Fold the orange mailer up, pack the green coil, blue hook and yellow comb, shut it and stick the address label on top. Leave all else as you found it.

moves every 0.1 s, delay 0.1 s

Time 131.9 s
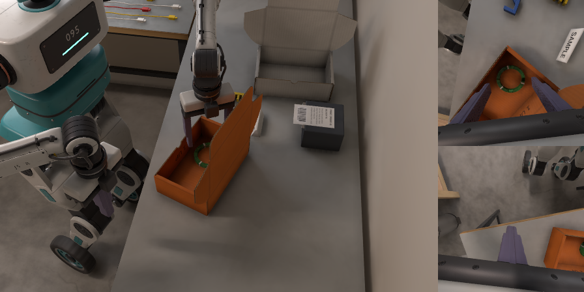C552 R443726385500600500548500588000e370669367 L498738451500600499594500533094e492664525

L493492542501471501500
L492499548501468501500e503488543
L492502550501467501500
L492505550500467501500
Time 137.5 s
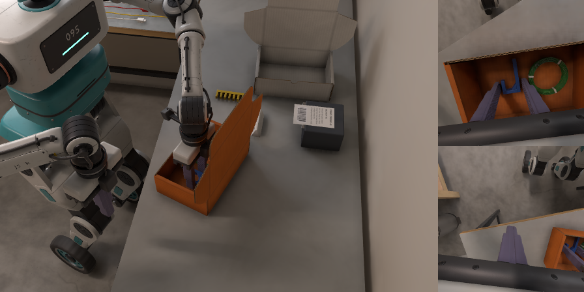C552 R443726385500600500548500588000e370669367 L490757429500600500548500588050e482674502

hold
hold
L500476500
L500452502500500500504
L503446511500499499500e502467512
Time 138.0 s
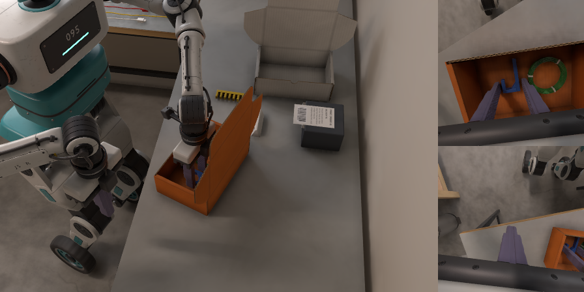C552 R443726385500600500548500588000e370668367 L491750429500600500548500588050e482669504

L507455523501497500500
L512473537501495500500
L515491549500494500500
L517499554500493501500e519489553
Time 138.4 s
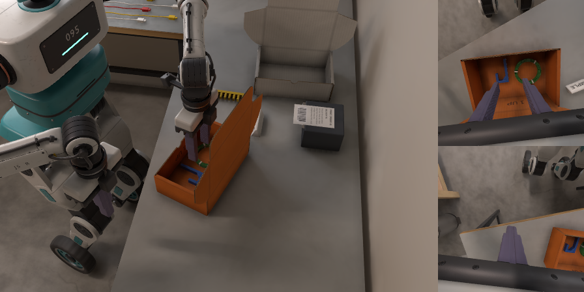C552 R443726385500600500548500588000e370669367 L493734439501600500544500590054e485660513

L517500555500493501500e515492552
L516501555501493501500e511495552
L516501555501493500500e507497551
L516503555501493500500e504500550
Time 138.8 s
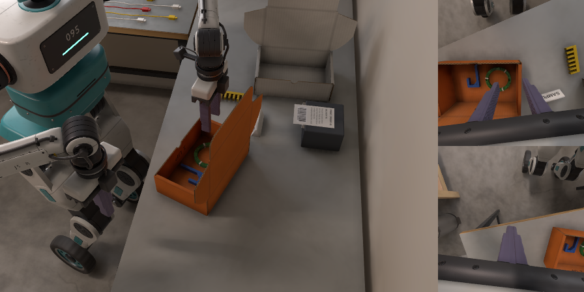C552 R443726385500600500548500588000e370669367 L501734463500600499535501594054e493656537

L516505554501493500500e501503549
L516508554501494501500e498505548
L516509554501494501500e495507548
L516510554501493500500e492509547
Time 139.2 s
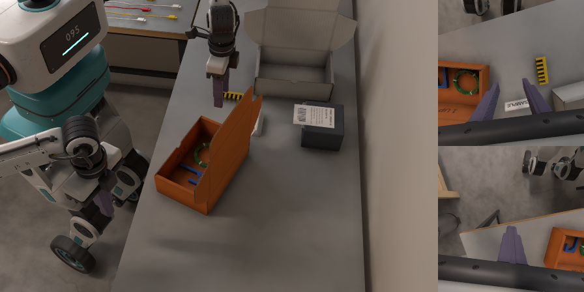C552 R443726385500600500548500588000e370669367 L508736487500600499525500597054e493657560

L514509550501494500500e490510542
L508505530501496500500
L502502510
L500500500
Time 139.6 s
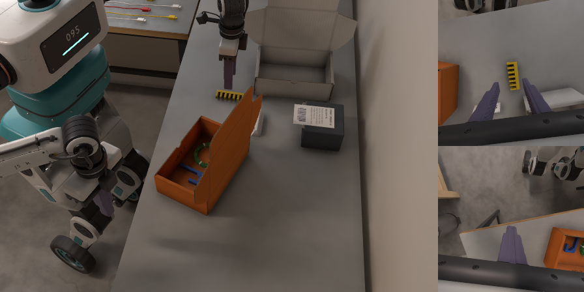C552 R443726385500600500548500588000e370669367 L513739507500600499516501599054e489661578

hold
hold
hold
L501516501500501500500
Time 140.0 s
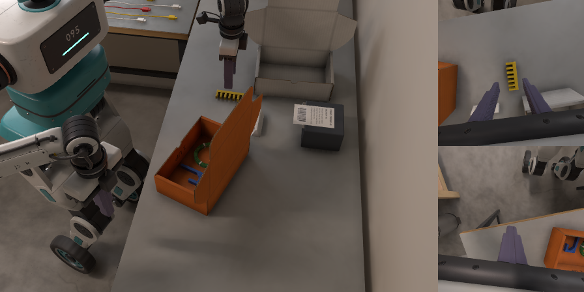C552 R443726385500600500548500588000e370669367 L513739507500600500516500599054e490661577

L501532503500502500500
L501538504500502500500
L500536502
L500525500e503507497
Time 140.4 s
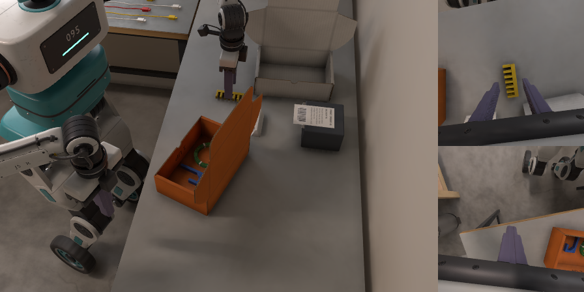C552 R443726385500600500548500588000e370669367 L514753508500600501518499598054e491665577

L500513500e501502499
L500505500e500501501
Le500501501
hold
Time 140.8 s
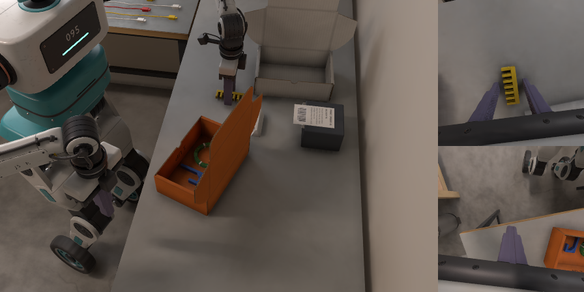C552 R443726385500600500548500588000e370669367 L514758508500600500519500598054e492668576

L500500500500500500460
L500500500500500500460
L500500500500500500460
L500500500500500500460
L500500500500500500469
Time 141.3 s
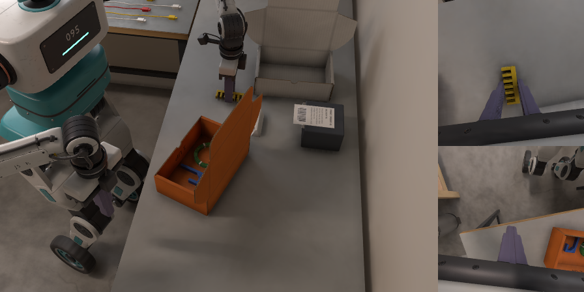C552 R443726385500600500548500588000e370669367 L514758508500600500519500598029e492668576

hold
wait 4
L499480492500501500500
L496461482500503500500
L491462469500505500500e503481476
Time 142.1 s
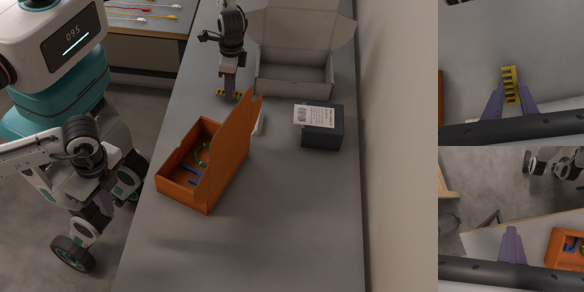C552 R443726385500600500548500588000e370669367 L513750505500600500521500598029e492665575

L488474457500507500500e506483463
L488479451500508500500e506487457
L488480450500508501500e503488456
L487480450500507500500
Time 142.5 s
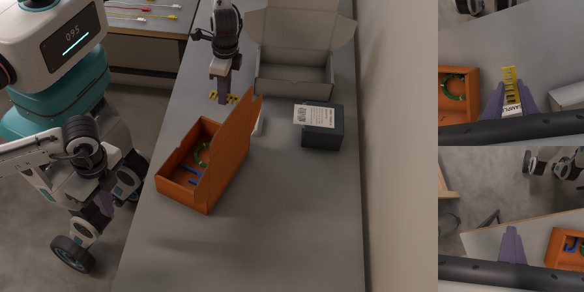C552 R443726385500600500548500588000e370668367 L508740487500600501530499595029e494659562

L487482449499507500500
L487490448499508500500
L487497448499508500500
L487508451499507500500e493507453
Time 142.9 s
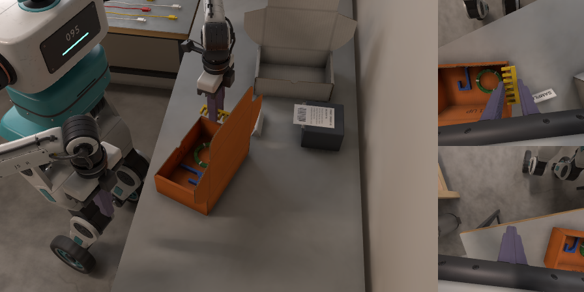C552 R443726385500600500548500588000e370669367 L502734464500600501541500591029e493657540

L489520457499506499500e492511458
L494536474499504499500e497518473
L498546490e502522488
L501537499
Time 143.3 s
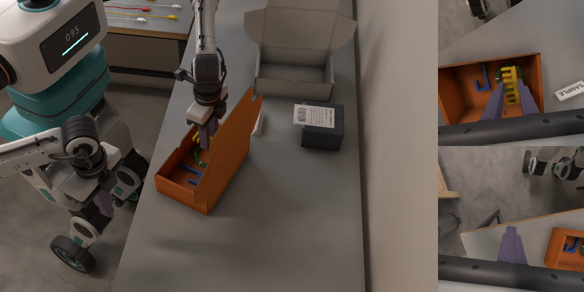C552 R443726385500600500548500588000e370669367 L498748448500600500548500588029e491665521

L501521501500500500511
L500508501500500500500
L500503501
hold
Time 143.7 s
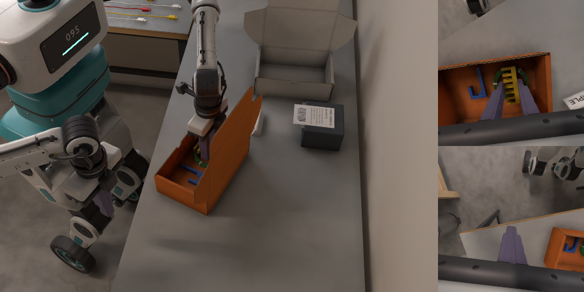C552 R443726385500600500548500588000e370669367 L498754449500600500548500588029e491668521

hold
hold
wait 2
R516496500501486498534 L500474500
R531493500502471497500 L501449500500501500494
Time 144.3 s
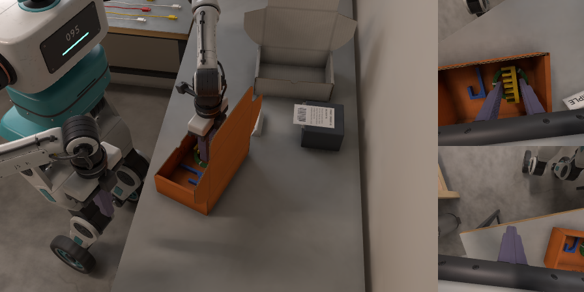C552 R445725385501600501540499592000e372668367 L498749449500600500548500588040e491666522

R536492501501466496500 L505445502497506499500e497473512
R536492500501466495500 L510453505495513498500e499476521
R535491500501466496500 L514459508492522497500
R535492500502467496500 L517465510489528496500
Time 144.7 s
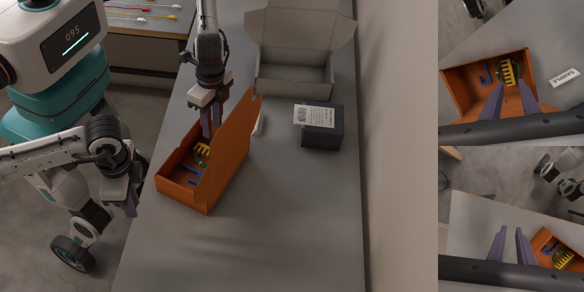C552 R461721385505600505489496599034e385668370 L502727451502600492565505576034e491656531

R536492501502467495500 L520468511487530495500
R536492501501466495500e529496513 L520468511487530495500
R535492500501466495500 L519468510488530495500
R535491500501466495500 L519467509488531496500e502504526
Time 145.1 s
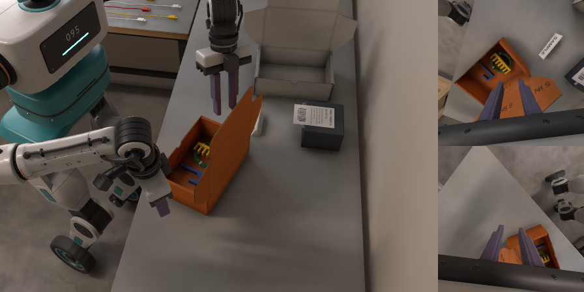C552 R475718385507599511446495584034e395667374 L510715455502596473590510543034e494657545

R535492500501466495500 L521466506488531496500
R533492500501469495500 L523463503488531495500
R520495500500481497500 L523463496488531495500
L520464486487531495500
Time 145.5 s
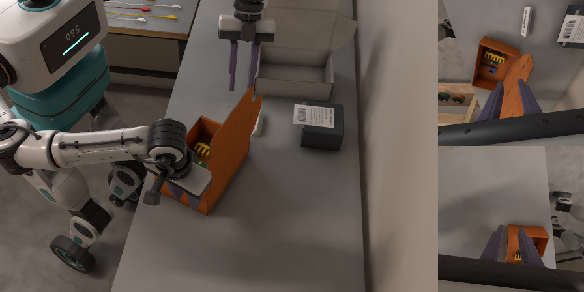C552 R490715386506598517413497548034e413666386 L521696457489589455599506489034e495659550

L509468476487530494500
L500474472488528494500
R500500499500500500500 L498486482493517496500
L500496494
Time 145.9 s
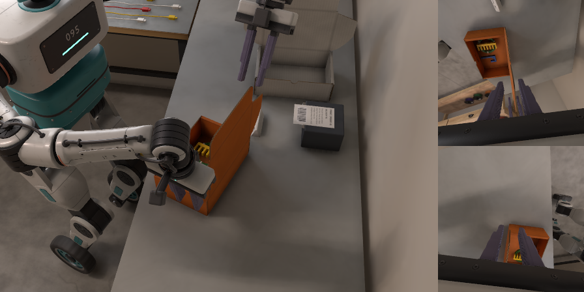C552 R490715385507598516412498548034e413666386 L523686447476582448588495452034e493659535

hold
L501499500500500500500
hold
hold
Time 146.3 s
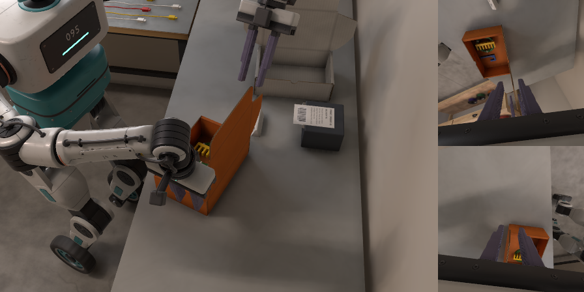C552 R490715385507598516412498548034e413666386 L523685447476582448588495452034e493659534

R504502509 L496511494499500499500
R509503518500500499500 L493521488e504508507
R512503522 L493525486
R511503519 L493523486
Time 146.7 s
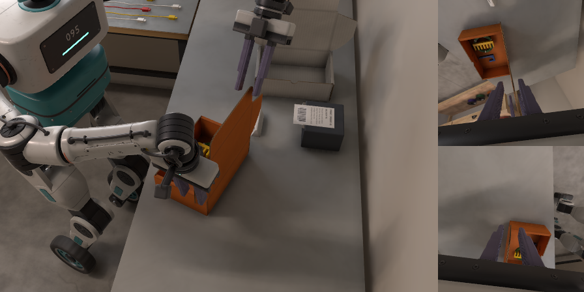C552 R493716392507598516412499548034e415667388 L521692443477582447587494452034e494662535

R506502512 L496514491
L499504497
hold
R500500499500500500466 L500500500500500500466
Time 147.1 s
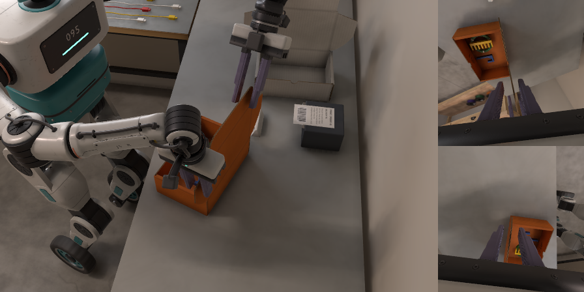C552 R495716395508598516412499548034e417667389 L520696440477582447587494452034e495664535

hold
hold
hold
hold
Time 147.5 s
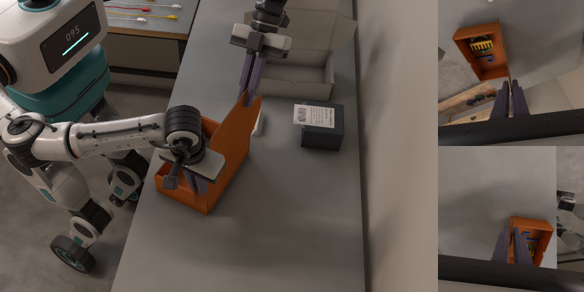C552 R495716394508598516412499548002e417667389 L520696441477582447587494452002e495664535

hold
hold
hold
L499501501495500491500
L497501502491500483500
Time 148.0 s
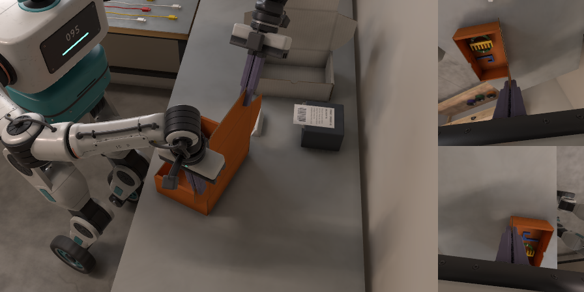C552 R495716394508598516412499548002e417667389 L520696440478582447587492452002e495664535

L496502503489499480500
L496502502488500478500e500504547
L497504503486500473500
L496505503484500470500
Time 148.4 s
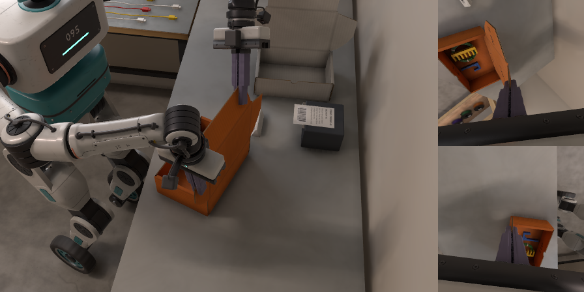C552 R495716394508598515412500548002e416667389 L517697442508571430576450459002e496667560

L497505503485500472500e493505538
L498505502487500476500e494507527
L498506502488500478500e497519519
L498506502488500478500e499534515
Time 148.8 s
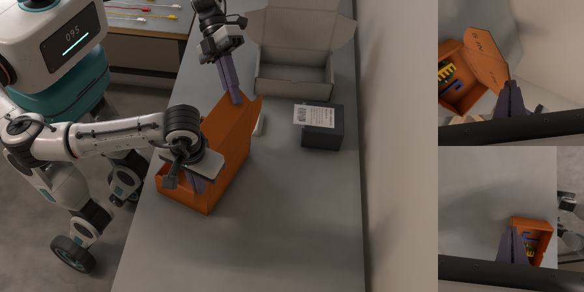C552 R495716394508598515412500548002e416667389 L515699443532545417549417473002e493672574

Re502500501 L499506501488500478500e499548510
L500506500488500478500e496558507
L500506500488500477500e492557506
L500504501492500486500e493534503
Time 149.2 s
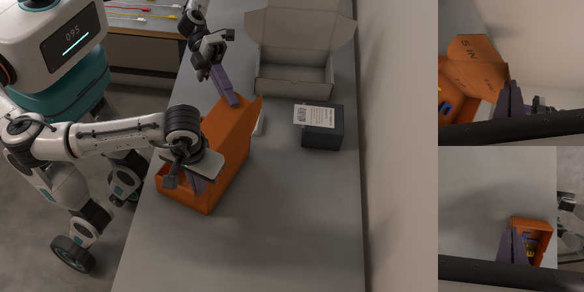C552 R495716394508599515412499548002e417667389 L514701443543515411516402491002e492696578

L502499500503500505500
L503496499511499519500
L503495498512499522500
L504497499512499523500
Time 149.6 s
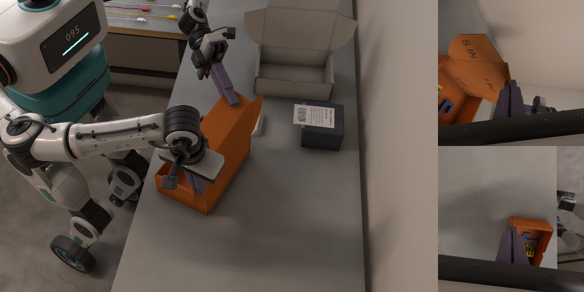C552 R495716394508598516412499548002e416667389 L515700443537534413535409480002e493683576

L505497499512498523500e505477482
L503497499511498521528e505488481
L503498499509498517500
L501499499506498511500
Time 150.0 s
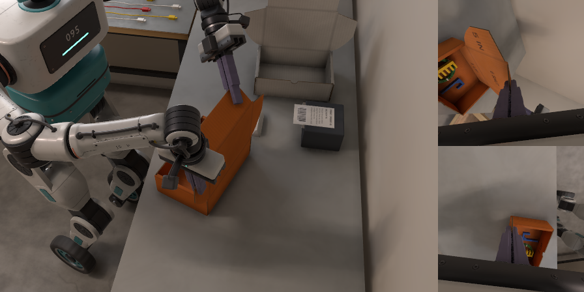C552 R495716395508598516412499548002e417667389 L516698442522558422561429465002e495675569

hold
L501497509502498502532
L502487526504498504500
L510489538509498507500
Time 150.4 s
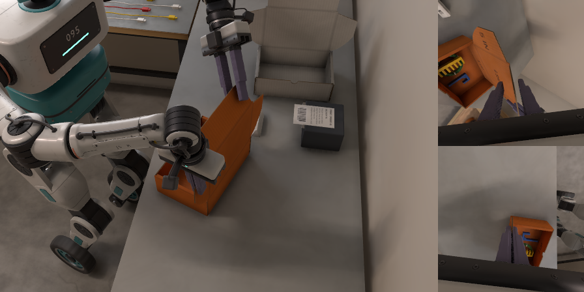C552 R495716394508598516412499548002e417667389 L517695448519564425567436463034e495672570

L522503541514497509500
L530515537518496511500
L531521534520495512500
L526526527523495513500
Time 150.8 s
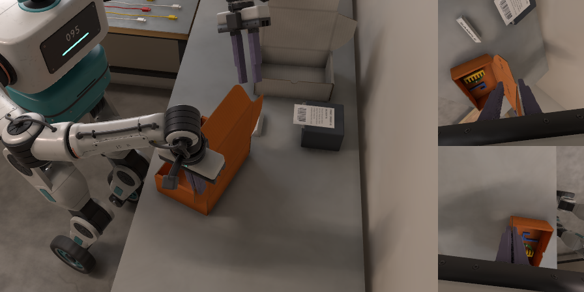C552 R495716394508598516412499548002e417667389 L528700465511583445578459453034e495670568

L519530515525495514500e506487449
L513530503525495514500e503488435
L506527494522495512500e498492431
L498522486517496508500
